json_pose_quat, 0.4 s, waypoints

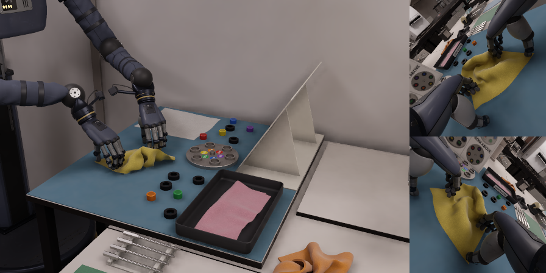R 556 -54 15, 0 0 -100, 99 11 0, 62, tips 15 8 125, 21 85 125, 4 85 125, -12 85 122, -27 87 110. L 579 103 14, 0 0 -100, -84 54 0, 60, tips 15 -8 125, 21 -83 125, 4 -83 125, -12 -85 122, -28 -87 109. Base. Camera 1492 -939 670, -50 76 -41, 83 56 2
{"right": {"position": [0.556, -0.054, 0.015], "rotation": [0.001, 0.665, 0.747, 0.000], "gripper": 0.062, "thumb": [0.015, 0.008, 0.125], "index": [0.021, 0.085, 0.125], "middle": [0.004, 0.085, 0.125], "ring": [-0.012, 0.085, 0.122], "little": [-0.027, 0.087, 0.110]}, "left": {"position": [0.579, 0.103, 0.014], "rotation": [0.001, 0.478, -0.879, 0.002], "gripper": 0.060, "thumb": [0.015, -0.008, 0.125], "index": [0.021, -0.083, 0.125], "middle": [0.004, -0.083, 0.125], "ring": [-0.012, -0.085, 0.122], "little": [-0.028, -0.087, 0.109]}, "base": [0.000, 0.000, 0.000]}

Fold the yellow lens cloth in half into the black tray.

{"right": {"position": [0.556, -0.056, 0.009], "rotation": [0.002, 0.665, 0.747, 0.000], "gripper": 0.042, "thumb": [0.016, 0.017, 0.124], "index": [0.021, 0.077, 0.125], "middle": [0.004, 0.081, 0.125], "ring": [-0.012, 0.077, 0.122], "little": [-0.027, 0.080, 0.109]}, "left": {"position": [0.579, 0.104, 0.009], "rotation": [0.003, 0.478, -0.879, 0.000], "gripper": 0.062, "thumb": [0.015, -0.008, 0.124], "index": [0.021, -0.085, 0.125], "middle": [0.004, -0.086, 0.126], "little": [-0.027, -0.087, 0.109]}}
